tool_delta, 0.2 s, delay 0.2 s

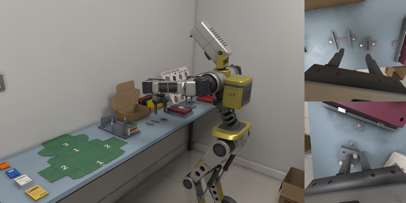R 307 695 1999, 0 100 0, -99 0 16, 26. L 60 645 1687, 0 100 0, 86 0 51, 66. Base. Camera 727, 0 32 95, 100 0 0

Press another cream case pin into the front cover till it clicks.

R500500502500500500474 L500500500 B500500500
